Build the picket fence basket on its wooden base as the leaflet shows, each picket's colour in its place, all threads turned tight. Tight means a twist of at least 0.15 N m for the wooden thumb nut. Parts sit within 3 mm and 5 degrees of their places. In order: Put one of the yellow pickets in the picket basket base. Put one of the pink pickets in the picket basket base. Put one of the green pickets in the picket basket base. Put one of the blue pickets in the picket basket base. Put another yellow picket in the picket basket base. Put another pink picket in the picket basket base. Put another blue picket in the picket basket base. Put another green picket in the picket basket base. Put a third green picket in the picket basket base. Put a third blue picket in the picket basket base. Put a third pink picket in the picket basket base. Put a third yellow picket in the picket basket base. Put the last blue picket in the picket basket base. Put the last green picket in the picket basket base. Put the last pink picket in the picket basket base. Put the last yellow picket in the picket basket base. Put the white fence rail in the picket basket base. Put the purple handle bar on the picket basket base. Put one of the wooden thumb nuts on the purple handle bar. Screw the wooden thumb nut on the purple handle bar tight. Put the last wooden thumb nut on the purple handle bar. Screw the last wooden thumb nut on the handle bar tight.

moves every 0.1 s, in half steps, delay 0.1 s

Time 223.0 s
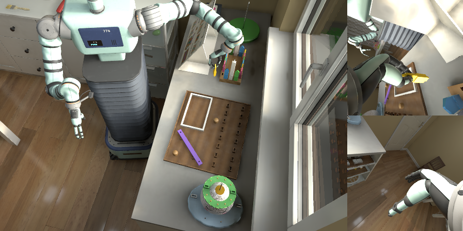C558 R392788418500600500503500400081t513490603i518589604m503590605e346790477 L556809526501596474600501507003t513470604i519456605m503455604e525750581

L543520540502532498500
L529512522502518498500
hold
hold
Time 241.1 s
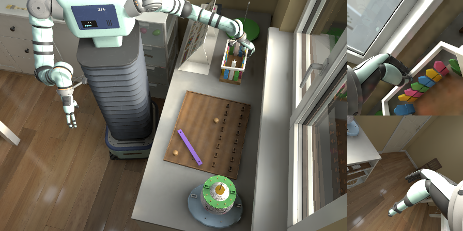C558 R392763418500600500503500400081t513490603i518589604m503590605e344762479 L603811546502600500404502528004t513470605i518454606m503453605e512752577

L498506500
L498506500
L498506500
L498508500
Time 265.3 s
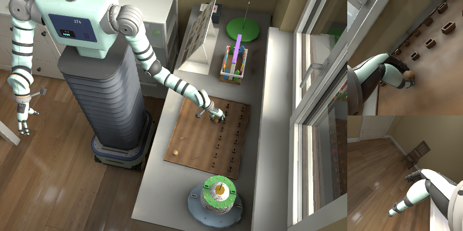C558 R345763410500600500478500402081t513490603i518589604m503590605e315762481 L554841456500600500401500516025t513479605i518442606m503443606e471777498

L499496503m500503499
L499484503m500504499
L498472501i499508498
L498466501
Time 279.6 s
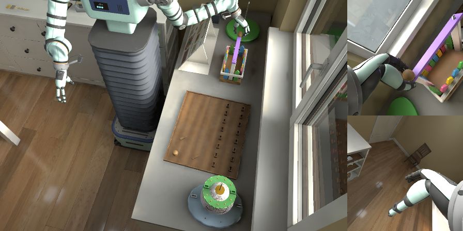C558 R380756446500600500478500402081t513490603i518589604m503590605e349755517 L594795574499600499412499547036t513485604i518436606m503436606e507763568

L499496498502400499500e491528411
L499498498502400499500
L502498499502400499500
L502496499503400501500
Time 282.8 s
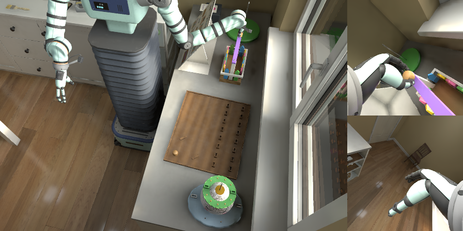C558 R380756446500600500478500402081t513490603i518589604m503590605e349755517 L595795574500600501446500416024t513479604i518443606m503443605e513768535

L496498502498598501500t500498500
L496498502498598501500t499499500i500503499
L496498502497598499500
L496498502496598500500t499499500i500502500
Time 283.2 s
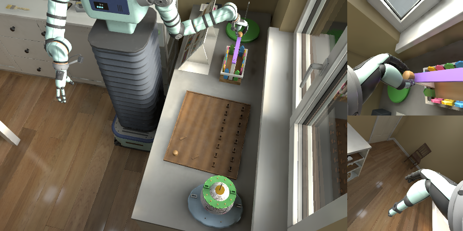C558 R380756446500600500478500402081t513490603i518589604m503590605e349755517 L594795574499600501403500475025t513480605i518443605m503442606e502769555

L495496503496598500500t500499500e505464587
L496496504497600499500
L497496504497600499500i500502499m500501499e541456560
L497496504496598502500t499500499
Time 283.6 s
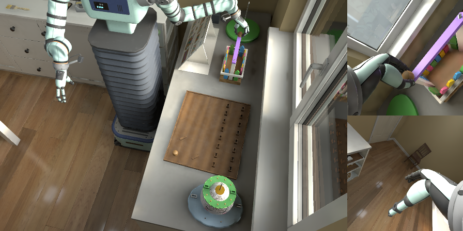C558 R380756446500600500478500402081t513490603i518589604m503590605e349755517 L594795574500600501413499549025t513480605i518442606m503442606e503761575

L499494503498596501500e569452535
L499494503498598501500t499498500
L499494503498598501500t500494499i500505499m500502500
L499494503500596500500t501490498i500507498m500503499
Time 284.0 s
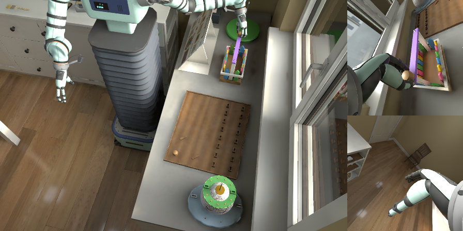C558 R380756446500600500478500402081t513490603i518589604m503590605e349755517 L594796574500600500470500595025t513480604i518443605m503442605e517751583

L499494503500584500500t501490497i500508498m500504499
L498494501501566502500t501491498i499508498
L498492501501538502500
Lt500491498i499508498
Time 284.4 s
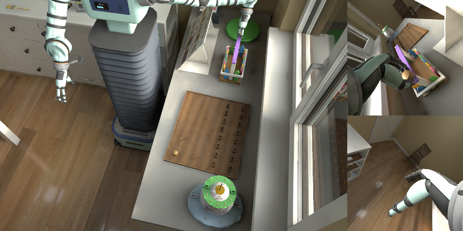C558 R380756446500600500478500402081t513490603i518589604m503590605e349755517 L594796574500600500523500597023t513478604i518443605m503443605e533740581

Lm501503499
Lt499492498
Lt500494499i500506499m500502499
L498494501500498500500t500498500i500502500m500501500
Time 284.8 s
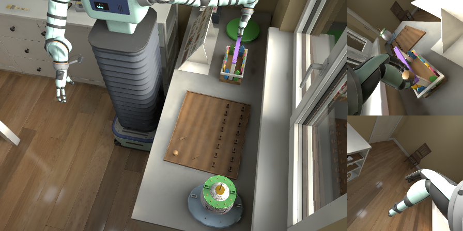C558 R380756446500600500478500402081t513490603i518589604m503590605e349755517 L594795574500600500528500596023t513478604i517443605m503443605e535739580

L498494501500490500500t500501500i500499500m499500500
L497494499502468499500t500501500i500499500m500499500
L497496499502444499500t500502500i500498500m500498500
L497498499500422500500t500503500i500498500m500497500e430546513
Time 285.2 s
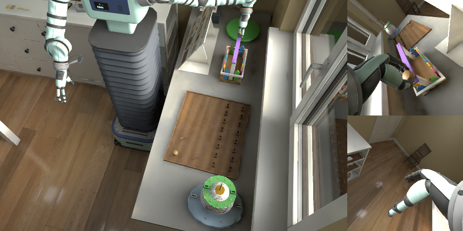C558 R380756446500600500478500402081t513490603i518589604m503590605e349755517 L594795574500600501517499599026t513480604i518441606m503442605e531741582

L497498499497408499500t500504500i500496500m500496500
L497498499499404498500m500496500
L496498497500402500500t500503500e420548484
L498498496499402498500
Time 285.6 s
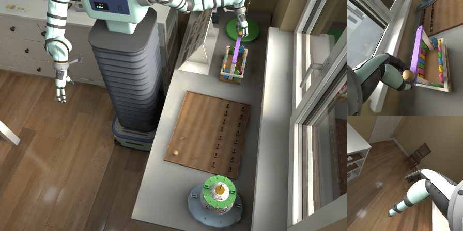C558 R380756446500600500478500402081t513490603i518589604m503590605e349755517 L594795574499600501453499588033t513483604i518437606m503438605e515751584

L498496496499404498500e439544463
L498498496500402500500m501500500
L499498498502402499500e469544437
L499498498502402499500
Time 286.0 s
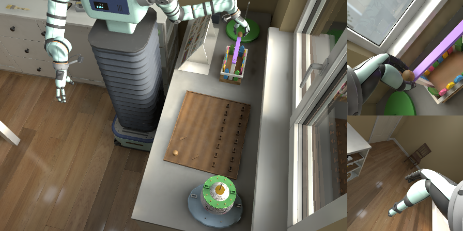C558 R380756446500600500478500402081t513490603i518589604m503590605e349755517 L594795574499600499403499523036t513485604i518437606m503436605e502760577

L499498498502402499500
L501498497502402499500e521532398
L501498497503400501500
L499498498503400501500
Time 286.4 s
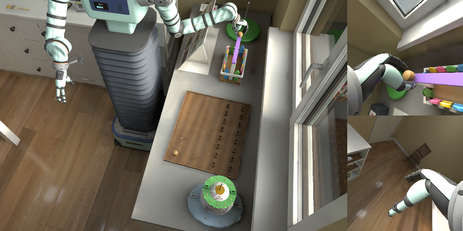C558 R380756446500600500478500402081t513490603i518589604m503590605e349755517 L594795574500600498413499450036t513485604i518437606m504436605e502768558

L500498500503402501500
L500498500504402503500
L499496498504402503500
L499496498503402501500e584454431
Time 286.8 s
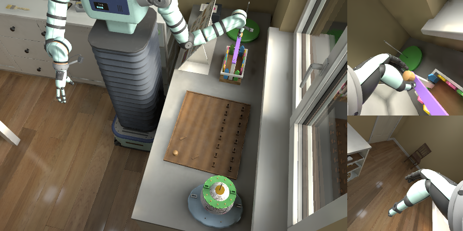C558 R380756446500600500478500402081t513490603i518589604m503590605e349755517 L595795574501600499462499407036t513485604i518437606m504436605e515768535

L498496501501400502500
L498496501502402504500
L497496499502406504500
L497496499501418502500
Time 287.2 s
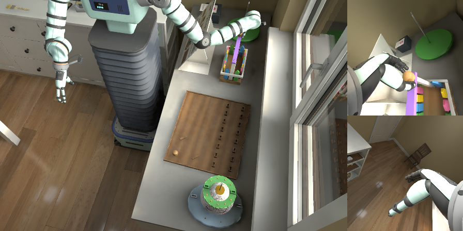C558 R380756446500600500478500402081t513490603i518589604m503590605e349755517 L594795575501600500545499411036t513485604i518437606m504436605e534755523

L499494498501434502500
L499494498501462502500
hold
hold
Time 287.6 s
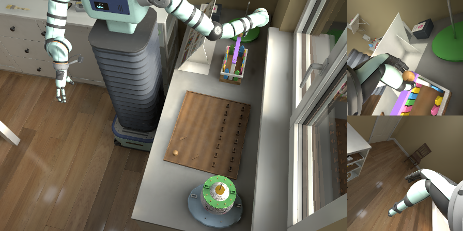C558 R380756446500600500478500402081t513490603i518589604m503590605e349755517 L594795574500600501576500435036t513485604i518437606m504436605e546743524

hold
L499496498t499497500i500504500m500503500
L499496498500504500500t499495500i500506500m500505500
Lm500505500
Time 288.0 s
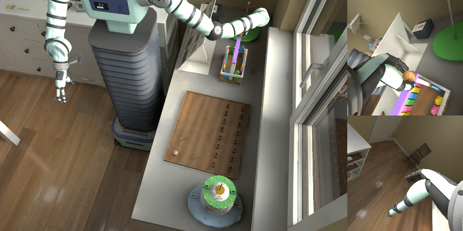C558 R380756446500600500478500402081t513490603i518589604m503590605e349755517 L594795574500600501576500435033t513484604i518438606m504438605e547743524

L498498501499504498500t500496500m500504500
L498496501499506498500i500503499m500501500
L498496501500506500500t501495499i500506498m500501499
L498498501500506500500t501491498i500508498m500502499
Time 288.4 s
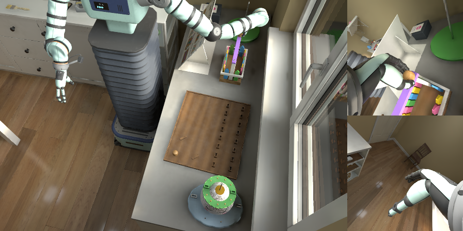C558 R380756446500600500478500402081t513490603i518589604m503590605e349755517 L594795574501600500573500432026t512480604i518442606m504442606e546744523

L498498501500512500500
L498496501500534500500m500503499e470534497
L498498501500556500500t500494499i499506499
L497498499500576500500
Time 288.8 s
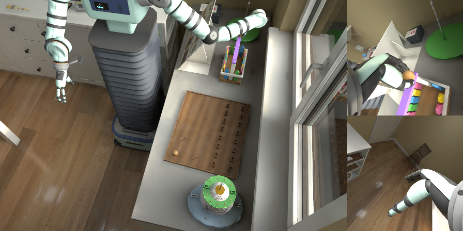C558 R380756446500600500478500402081t513490603i518589604m503590605e349755517 L595795574500600500559500419024t513479604i518443605m504442605e542748523

L496496500500590500500t500492498
L497498499500596500500t500491498i500507498
L497498499500598500500i500508498m500503499e412558557
L496498500498598501500t499492498
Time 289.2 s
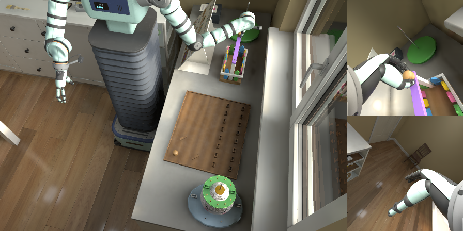C558 R380756446500600500478500402081t513490603i518589604m503590605e349755517 L595795574500600500494500400023t514478604i518443605m504442605e525762526

L496498502498596501500
L496498502499596498500t499494498i499508498e430520593
L496498502497596499500t499494499i499507499
L496498502497596499500
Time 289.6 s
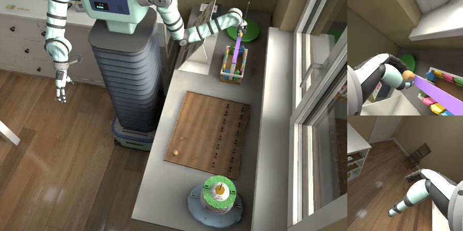C558 R380756446500600500478500402081t513490603i518589604m503590605e349755517 L594795574500600501428500430023t513478604i518443605m503442605e508769543

L496496502497596499500t500492498i500508498
L495498503497596499500t500492498i500507498
L495498503497596499500t500494499i500505499m500502500
L497496504498596501500t500495499e510458582
